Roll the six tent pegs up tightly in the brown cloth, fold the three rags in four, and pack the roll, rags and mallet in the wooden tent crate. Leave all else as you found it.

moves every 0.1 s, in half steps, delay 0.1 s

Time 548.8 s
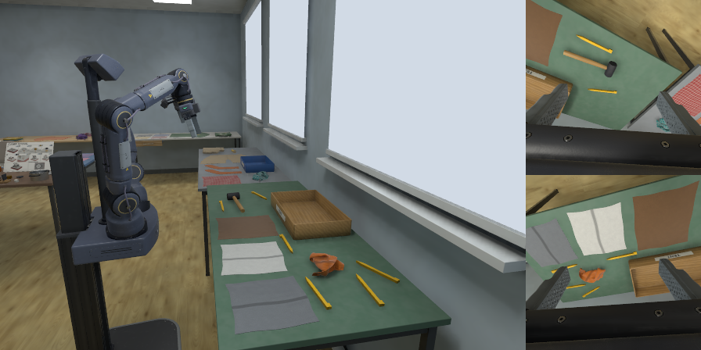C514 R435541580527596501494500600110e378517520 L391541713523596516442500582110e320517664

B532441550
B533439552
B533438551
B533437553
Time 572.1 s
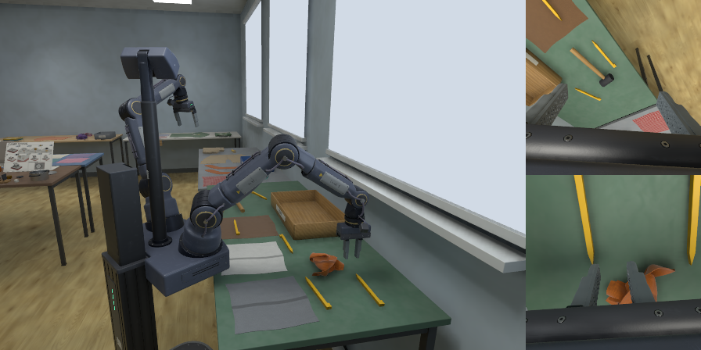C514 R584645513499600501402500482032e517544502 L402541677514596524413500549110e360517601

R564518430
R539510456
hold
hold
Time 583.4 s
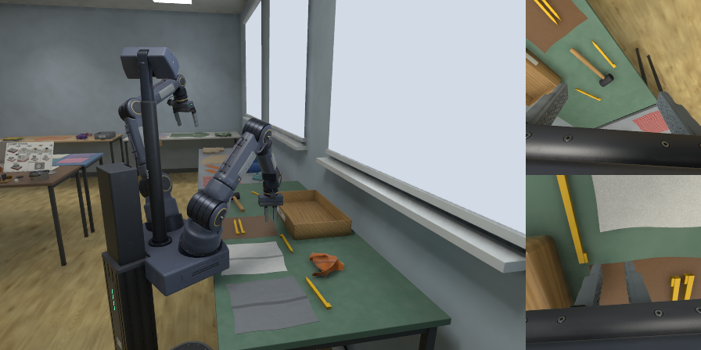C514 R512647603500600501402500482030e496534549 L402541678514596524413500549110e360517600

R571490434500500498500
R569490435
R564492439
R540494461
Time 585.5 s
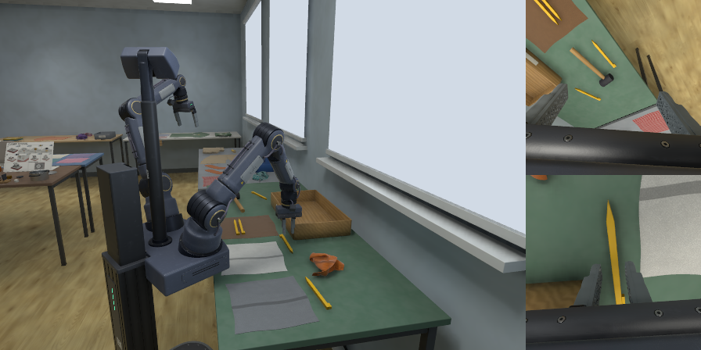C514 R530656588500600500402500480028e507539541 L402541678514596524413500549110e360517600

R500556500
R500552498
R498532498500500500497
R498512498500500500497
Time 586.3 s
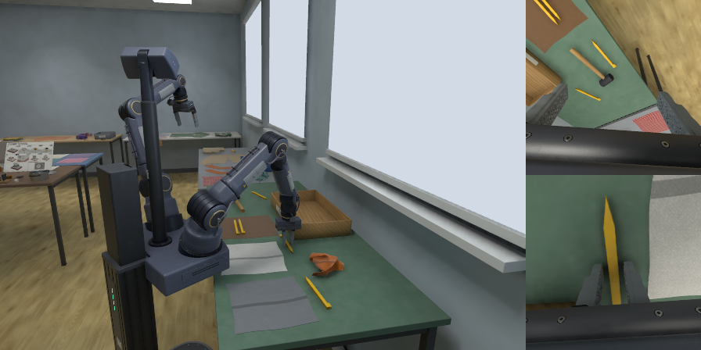C514 R530670589500600500402500479025e511547548 L402541678514596524413500549110e360517600

hold
hold
hold
R498498498502500500475
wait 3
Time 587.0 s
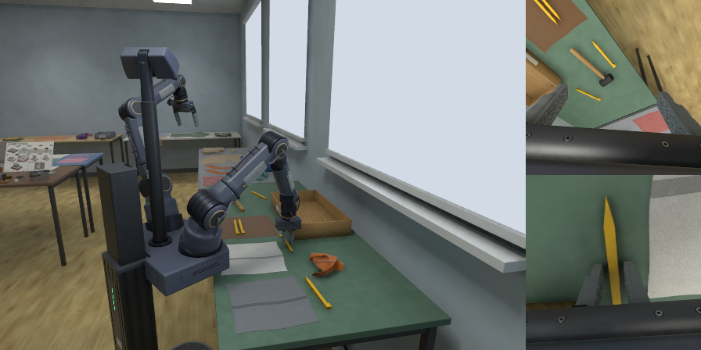C514 R530669589500600500402500479025e511547547 L402541678514596524413500549110e360517600

hold
hold
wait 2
R482466501
R461438503
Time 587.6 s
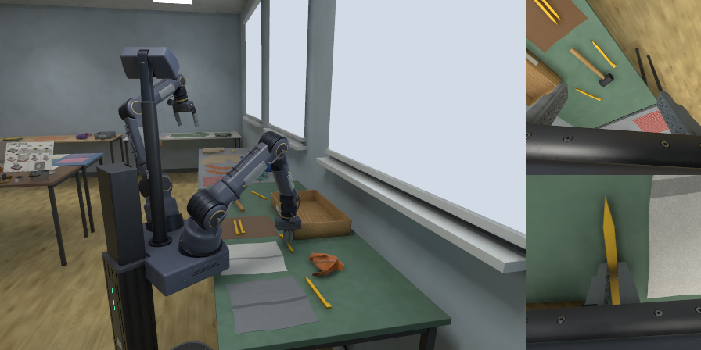C514 R530669589500600500402500479011e511547547 L402541678514596524413500549110e360517600

R437436513
R421454522
R415466531498500500500
R418474536
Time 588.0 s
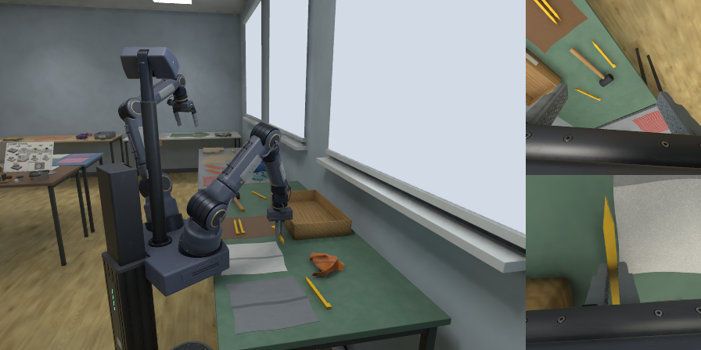C514 R518658592500600501402500479011e502537546 L401541678514596524413500549110e360517600

R426484551
R435494567
R438502574500502500500
R440502572
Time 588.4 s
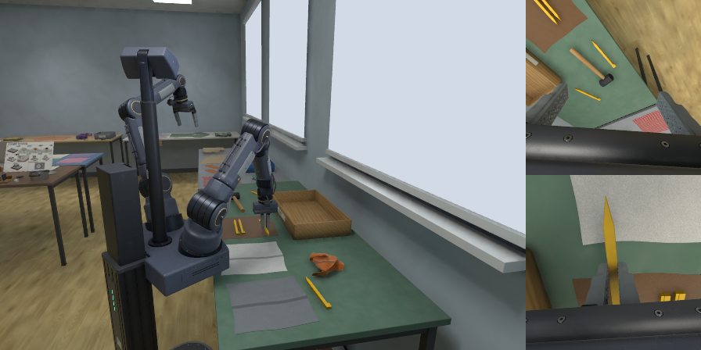C514 R502654603500600499402500479011e494536553 L402541678514596524413500549110e360517600

R438502574
R438500574
R440502574502502500500
R442502573
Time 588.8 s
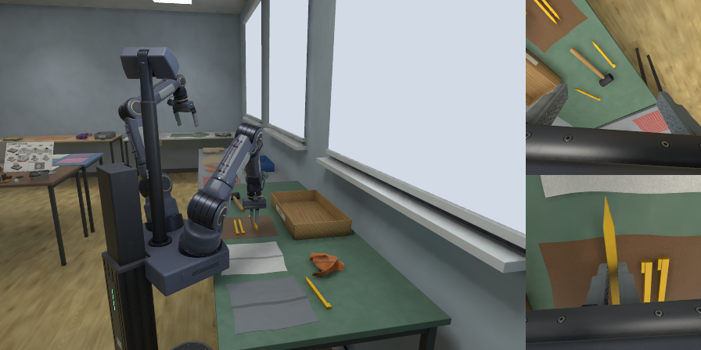C514 R489655619500600499402500480011e486540565 L402541678514596524413500549110e360517600

R438504572
R439510566
R437526564
R444536553
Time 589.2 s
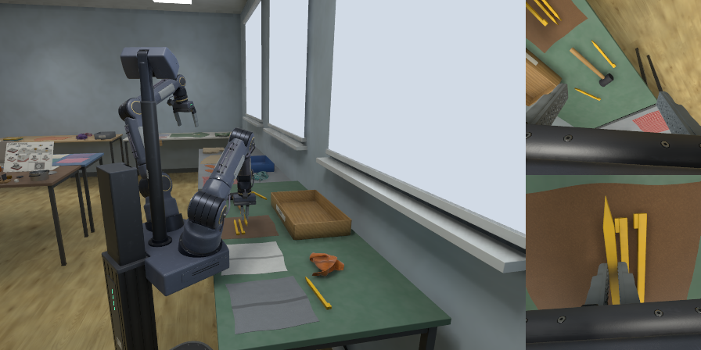C514 R476657635500600499402500481011e478547575 L401541678514596524413500549110e360517600

R464528530
R488508508
R500498498
R501498496500502500500
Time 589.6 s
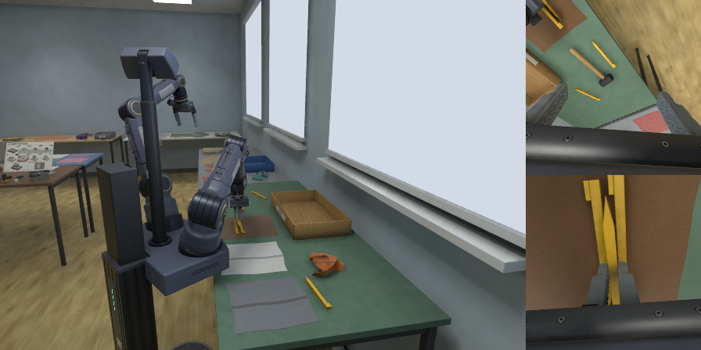C514 R468662643500600500402500481011e473554582 L401541678514596524413500549110e360517600

hold
R500498498500500500500
hold
R501504496
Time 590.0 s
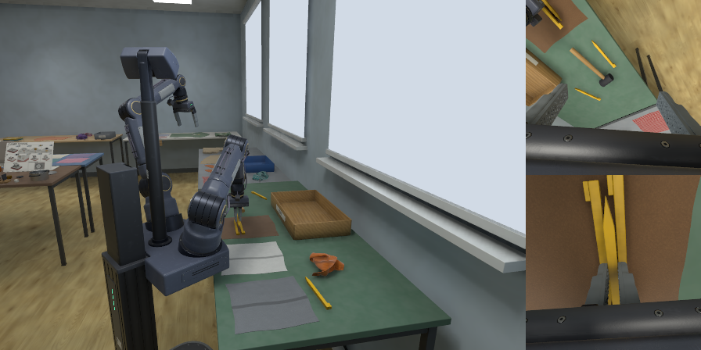C514 R468662642500600500402500482011e473554582 L401541678514596524413500549110e360517600

R501512496
R500516498
R500514498
R501514496
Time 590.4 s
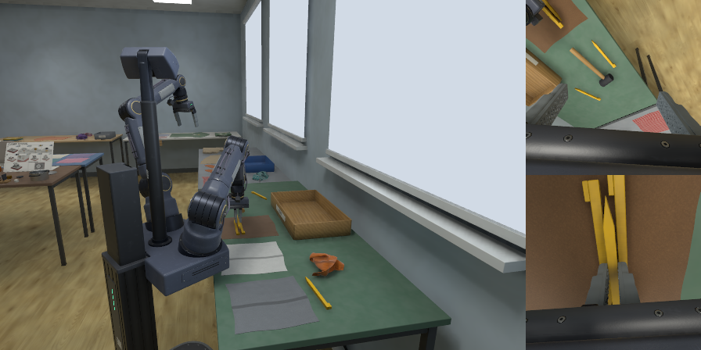C514 R468664642500600500402500482011e473555583 L401541678514596524413500549110e360517600

R501512496502500500500
hold
R500502498
hold
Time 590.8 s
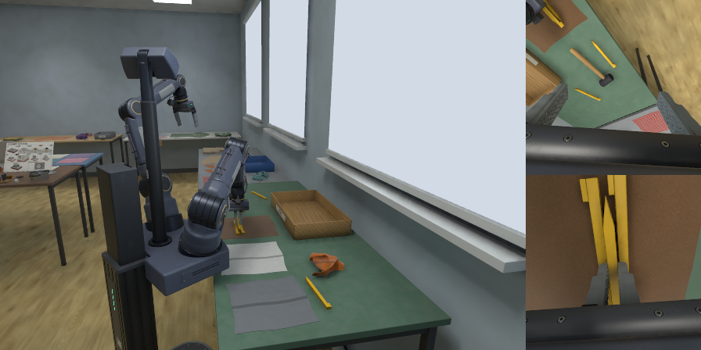C514 R468667642500600500402500482011e473556583 L402541678514596524413500549110e360517600

hold
R498498498500500500510
R498498498500500500508
hold
hold
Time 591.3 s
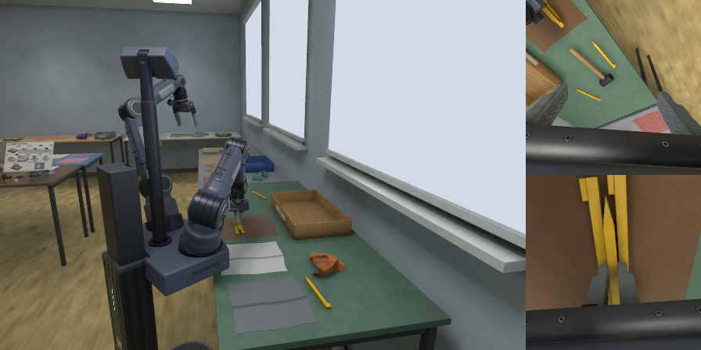C514 R468667642500600500402500482011e473557583 L401541678514596524413500549110e360517600

R501498496
hold
hold
hold
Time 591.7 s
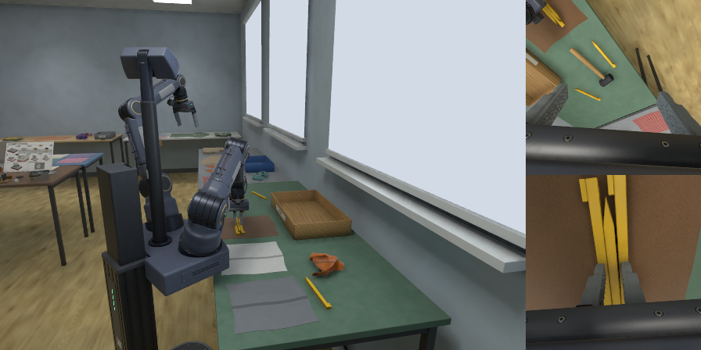C514 R468667642500600500402500482019e473556583 L401541678514596524413500549110e360517600

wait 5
R501498496
hold
hold
R500498498
R501492496
R509466485
R522438469500500500503
R538434450
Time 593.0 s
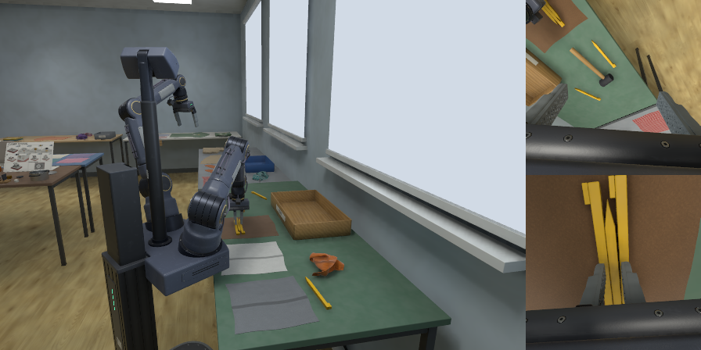C514 R469665641500600500402500482019e474554582 L401541678514596524413500549110e360517600

R549448434
R554454425
R553460420
R552474414500498500500
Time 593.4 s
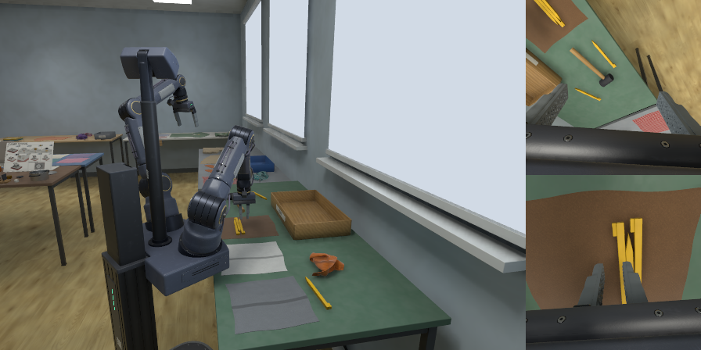C514 R478653629500600500402500482022e480542570 L402541678514596524413500549110e360517600

R549492411
R548498407498498500500
R546498407498498500503
R548498405500498500500
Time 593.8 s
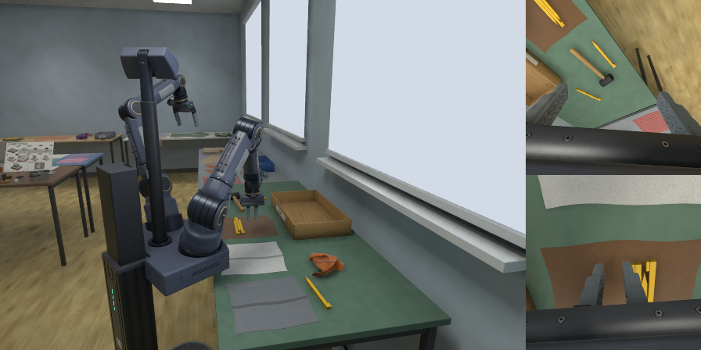C514 R489649610500600500402500480022e487533556 L402541678514596524413500549110e360517600

R546498407500498500500
R545498409500498500500
R548498407500498500500
R548498407
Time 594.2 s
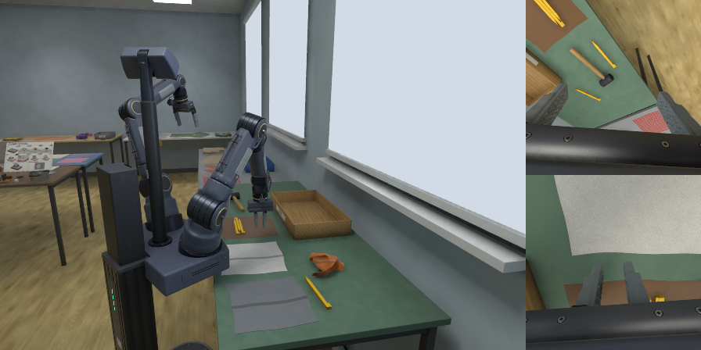C514 R499649591500600501402500479025e492529543 L402541678514596524413500549110e360517600

R548498407498498500500
R545498409498498500500
R545498409500496500503
R548498405
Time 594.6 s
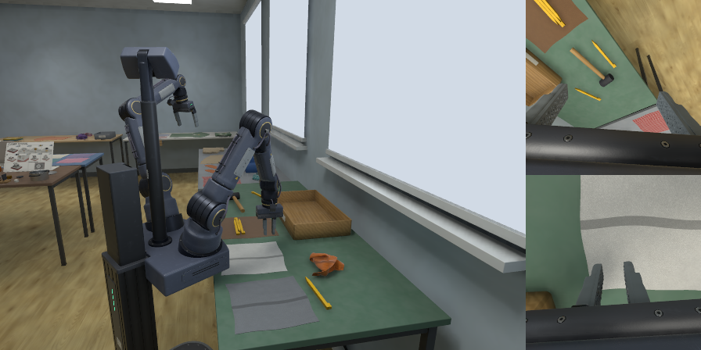C514 R509649571500600500403500477025e495526529 L402541678514596524413500549110e360517600

R548498407
R547498409498498500500
R546498407
R546498405500498498500
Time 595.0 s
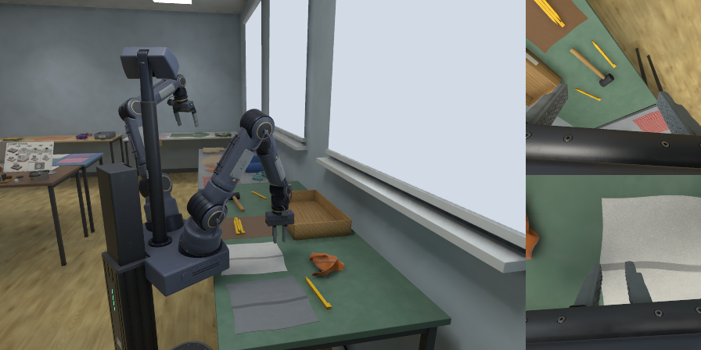C514 R520649552500600500403500475028e496525515 L402541678514596524413500549110e360517601

R546498407500498498500
R545498411
R547498409500498500503
R547498409500496500500
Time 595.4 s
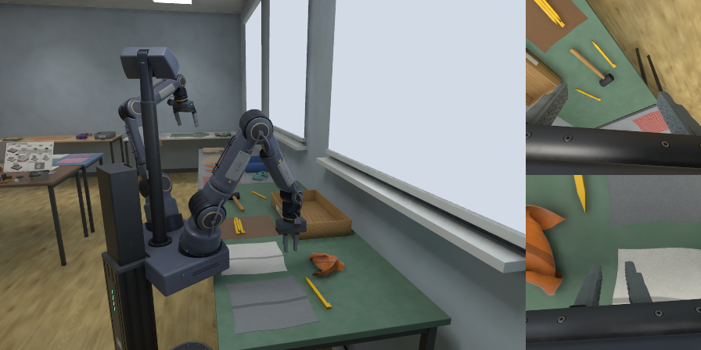C514 R529649532500600500403500474028e496525505 L402541678514596524413500549110e360517601

R548498405
R545498409
R545498409498498500500
R545498409
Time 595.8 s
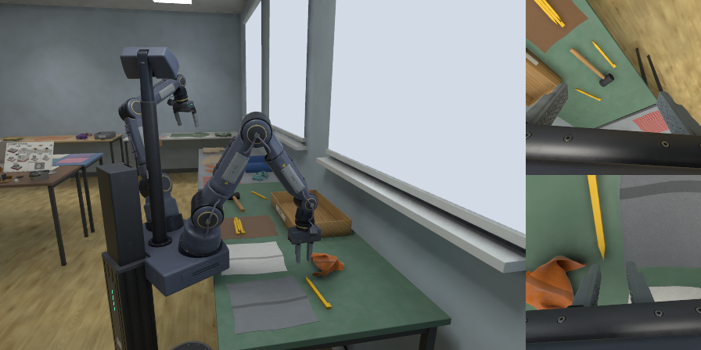C514 R540648512500600501404500473031e496526497 L402541678514596524413500549110e360517601

R542498416500498500500
R526498446
R510498479
hold
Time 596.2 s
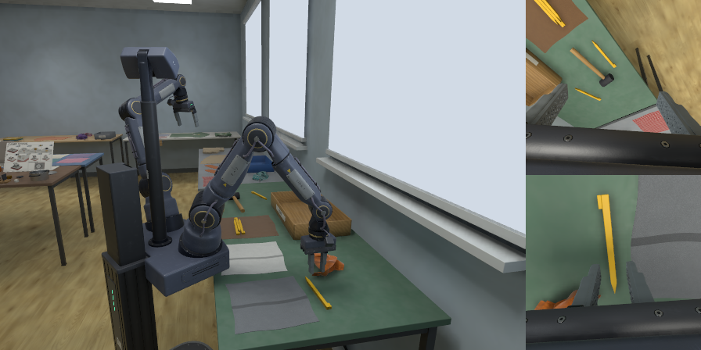C514 R548648496499600501404500471031e499529493 L402541677514596524413500549110e360517601

hold
hold
hold
R496500501
hold
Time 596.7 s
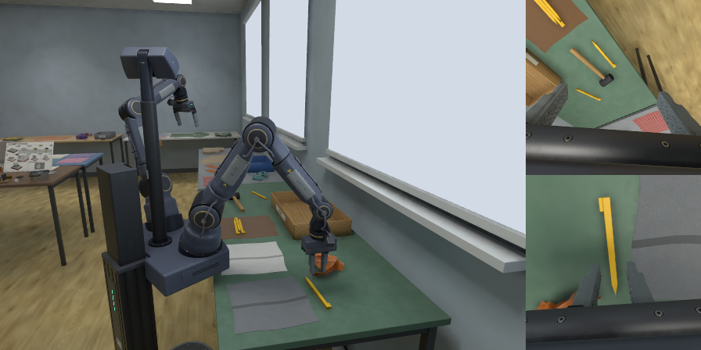C514 R548648496500600500404500471031e499529493 L402541677514596524413500549110e360517601

hold
hold
R500518502
R501540506500500498497
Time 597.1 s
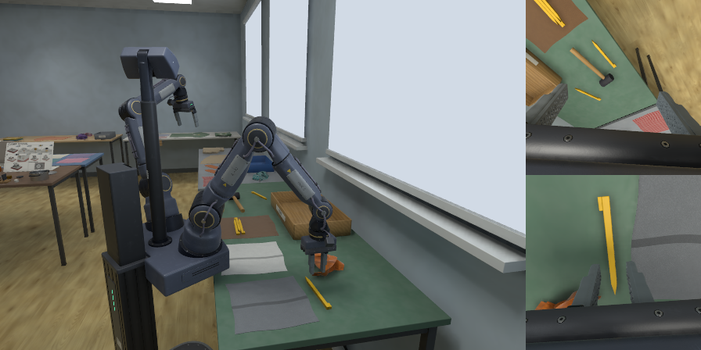C514 R548649496500600500404500471031e499529493 L402541677514596524413500549110e360517601

R501550506
R501548506
R501546506
R501546504
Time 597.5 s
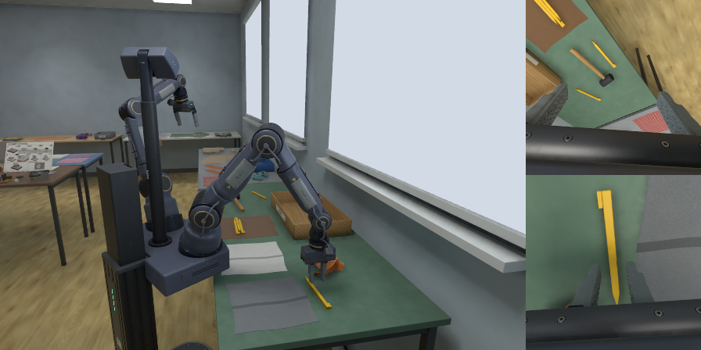C514 R549659498500600500404500471029e506534494 L402541677514596524413500549110e360517601

R500548502498498500500e534530512
R500546500e532530512
R500526500e519518506
R498508498e506506501
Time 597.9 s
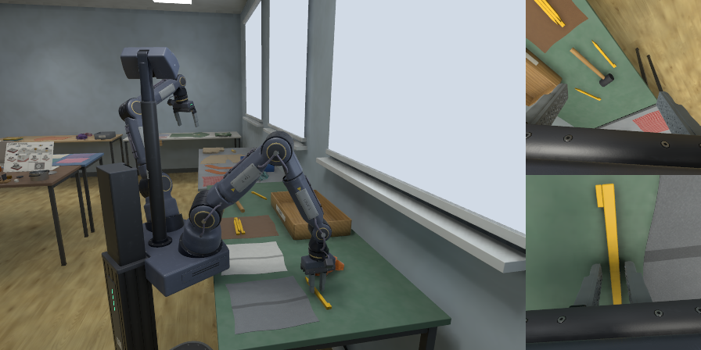C514 R549669499500600500404500470028e513540496 L402541678514596524413500549110e360517601

R496498499500500498497
R496498499
hold
R498500500500500500497
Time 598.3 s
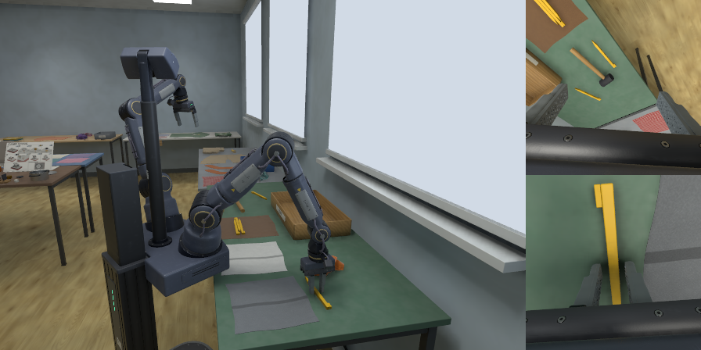C514 R549669498501600500404501470028e513541496 L402541677514596524413500549110e360517601

R498498500500500500497
hold
hold
hold
R500500500502500500475
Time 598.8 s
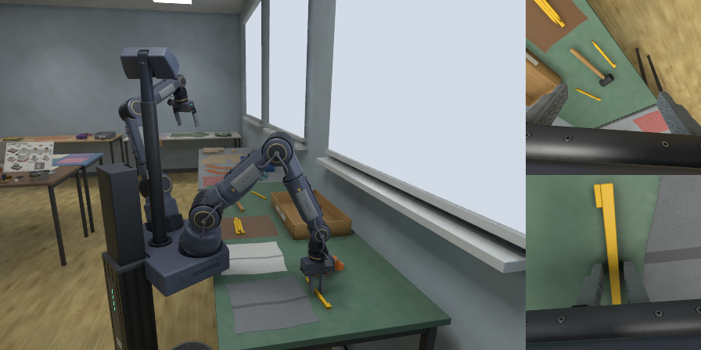C514 R549669498501600500404501470025e513541496 L402541677514596524413500549110e360517601

hold
hold
R498498500
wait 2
R498456500
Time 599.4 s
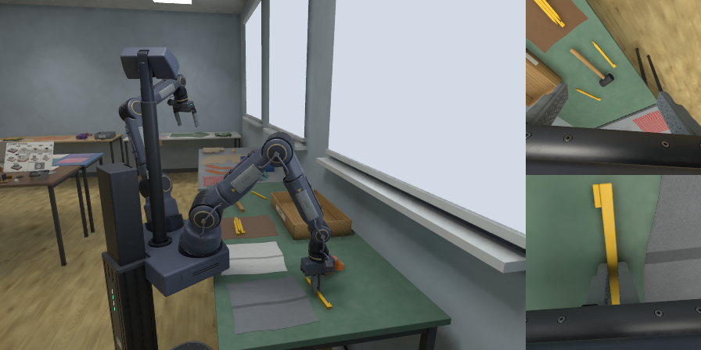C514 R549669498500600500404501470011e513541495 L402541677514596524413500549110e360517601

R495416503
R485412528500492500500
R473434556500482502500
R470446574498478502500
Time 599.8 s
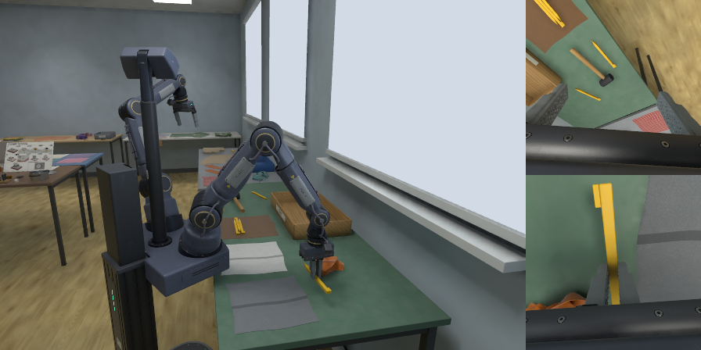C514 R547655502501600500406501467011e504532495 L402541677514596524413500549110e360517601

R467448579500476500500
R465448581500476500500
R462448583500474500500
R464450583500474500500
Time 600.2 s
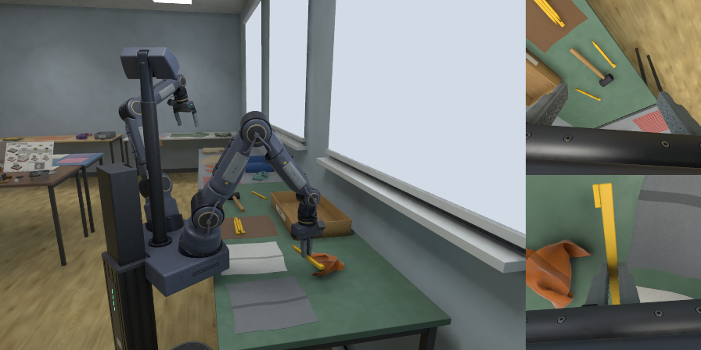C514 R540644520501600499413500451011e495525499 L402541678513596524413500549110e360517601

R464448583502474500500
R465450581502476502500
R466454575500478502500
R480472545500486500500
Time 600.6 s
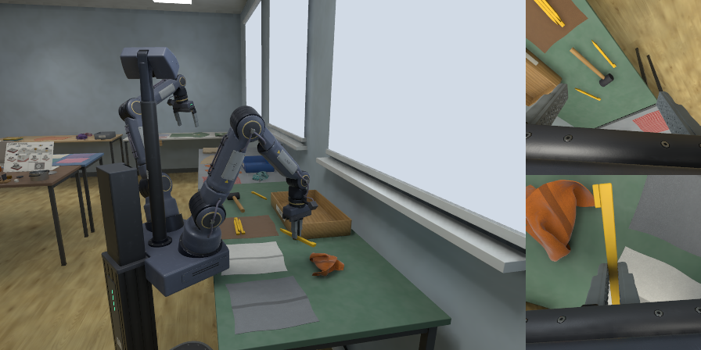C514 R533633537500600500424500435011e489522500 L402541678514596524413500549110e360517601

R491488517
hold
hold
hold
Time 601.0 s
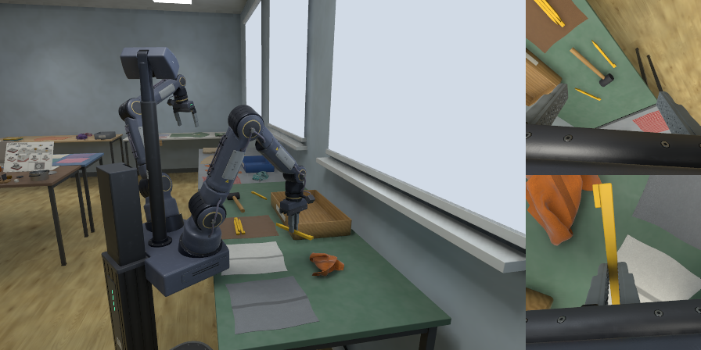C514 R531631542500600500427500432011e488521500 L402541678514596524413500549110e360517601

hold
R501498496
hold
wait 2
B500502498
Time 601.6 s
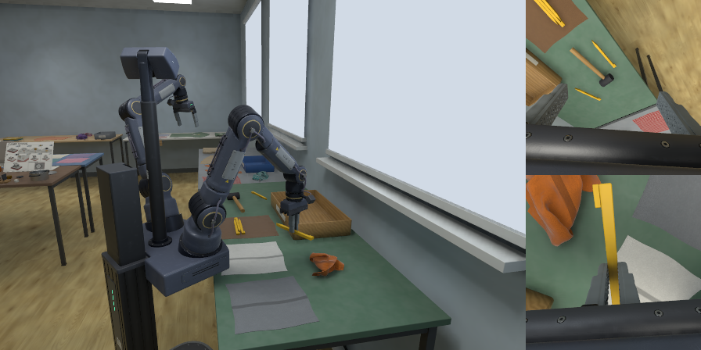C514 R532631541500600500427500432011e488521500 L402541678514596524413500549110e360517601

B500508494
R498500500 B500517488
B500527481
B500536474
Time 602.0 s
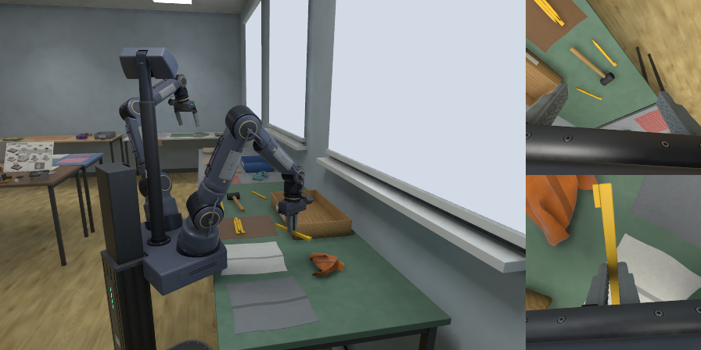C514 R529631541500600500425500434011e485521501 L402541681514596524414500551110e359517604

B500544468
B500551463
B500557458
B501562454
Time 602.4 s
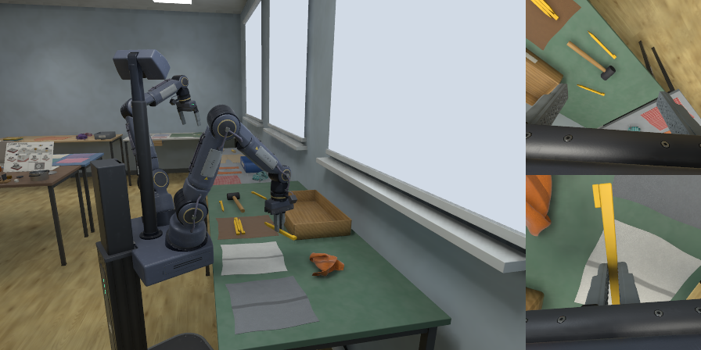C514 R515631544500600500419500441011e470521508 L403541695516596522420500559110e353517621

B502565452
B502569450
B501570449
B501571448
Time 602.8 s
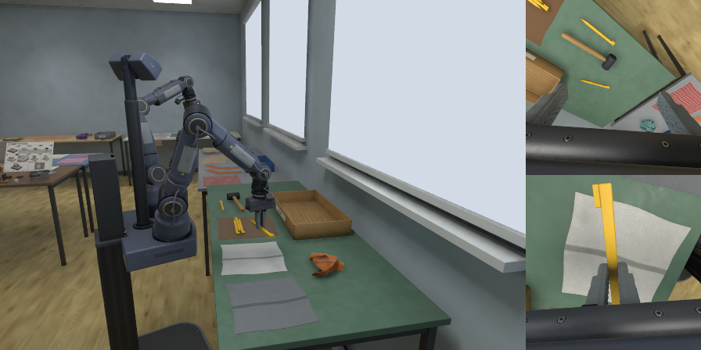C514 R496631550500600500411500454011e447521520 L407541716519596520429500570110e348517649

B502570448
B502567451
B501565452
B501561455
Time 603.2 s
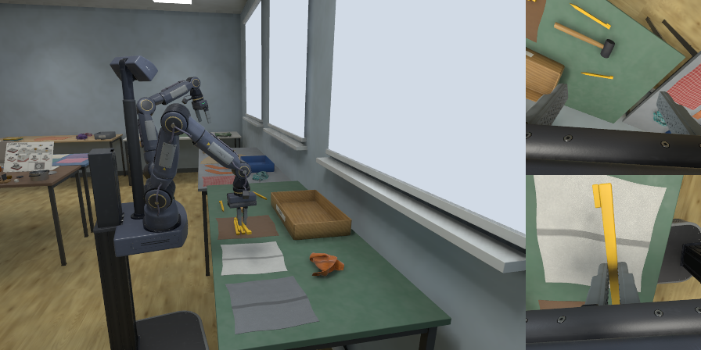C514 R478631559500600500405500468011e424521537 L415541736522596516440500580110e346517679

B501555460
B500548465
B500540471
B500532476
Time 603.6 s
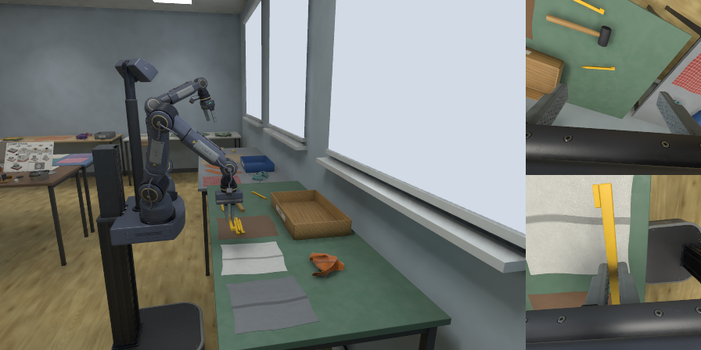C514 R465631568500600499402500479011e408521553 L422541752524596514450500587110e348517704

B500524482
B500514489
B500506496
hold
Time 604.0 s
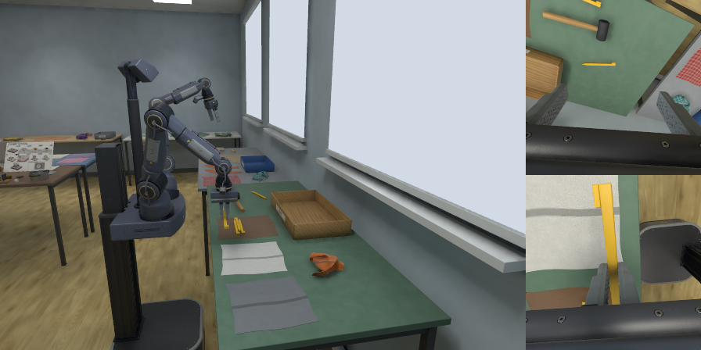C514 R460631572500600499401500483011e401521561 L426541757525596512454500589110e349517715

hold
hold
hold
L500528490502514502494
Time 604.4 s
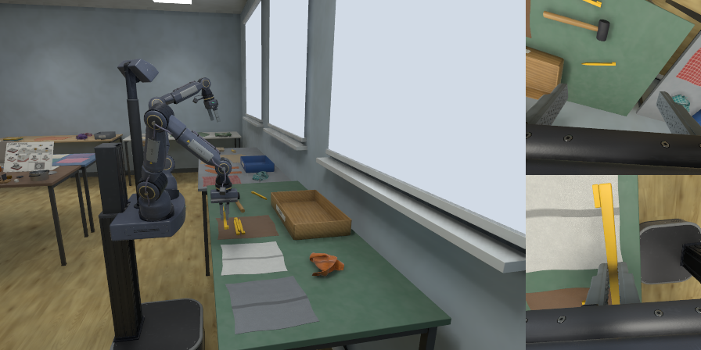C514 R460631571500600500401500483011e401521561 L426541756525596513454500589110e349517715

L502556478501530504489
L503566472503536505500
L505566472503534505484
L505566472503534505500
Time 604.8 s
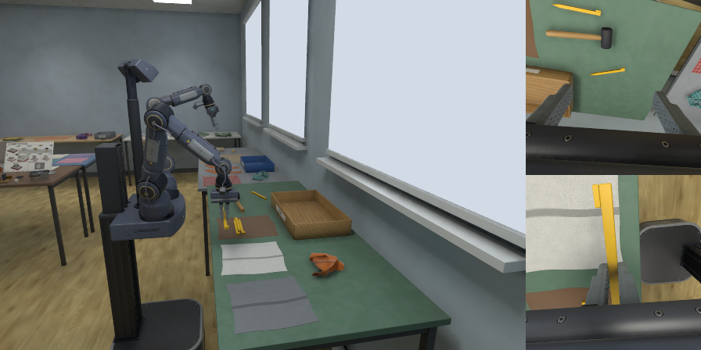C514 R460631571500600500401500483011e401521561 L427552752524597510473497596094e346517713

L505566474501536504494
L503564474501536506500
L503566472503536507495
L505566472503534505500
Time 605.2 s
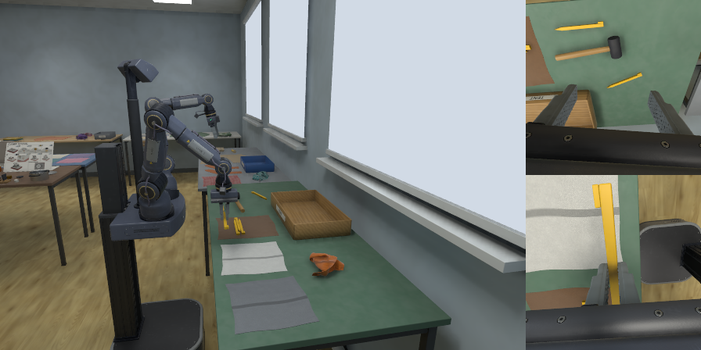C514 R460631571500600500401500483011e401521561 L429567747521598505499495600083e345517713

L505568474503534505494
L503566474503534505500
L503568474503536507495
L503566474501536506500
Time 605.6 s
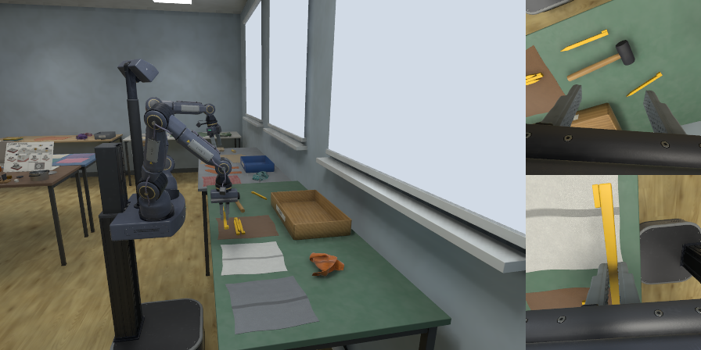C514 R460631571500600500401500483011e401521561 L430582741519598502525493597072e345518713

L505566474501536504494
L505564474503534505500
L503566474503534505495
L503566474503534505500
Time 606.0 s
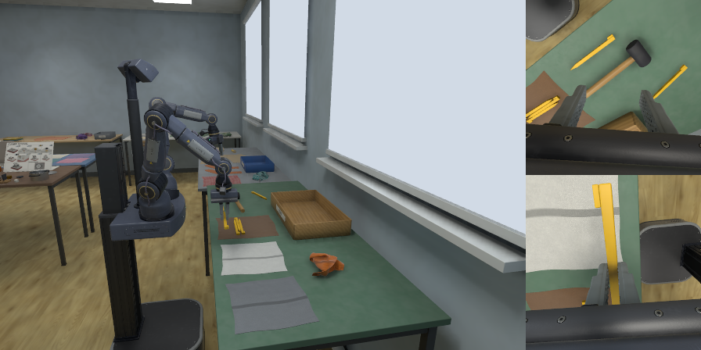C514 R460631571500600500401500483011e401521561 L432596736514599500550493586061e350518715

L502564476503534505494
L504566476503536505500
L505568474503536505494
L503568474501536506500
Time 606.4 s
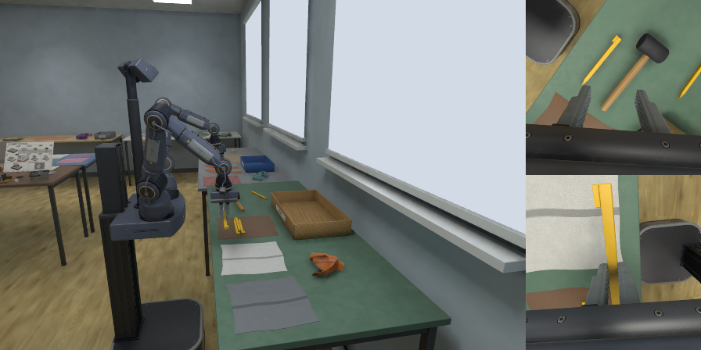C514 R460631571500600500401500483011e401521561 L433611730510599499571494570049e356518718

L503566474501534506495
L504564476503534505500
L504566476503536505494
L504564476503534505500
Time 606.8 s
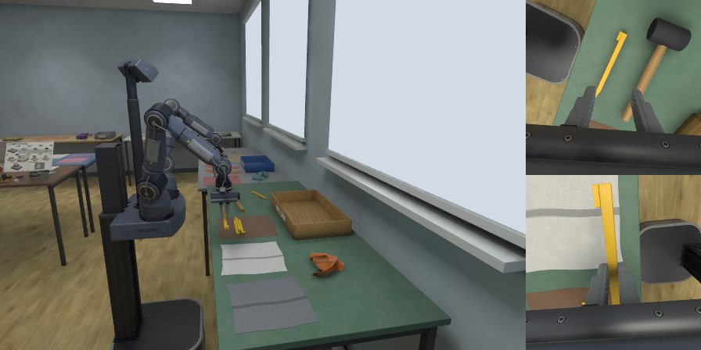C514 R460631571500600500401500483011e401521561 L434626725505600498587496550038e367519722

L503566474503534505495
L503566474503534505500
L504562478501532504500
L503538486502520502500
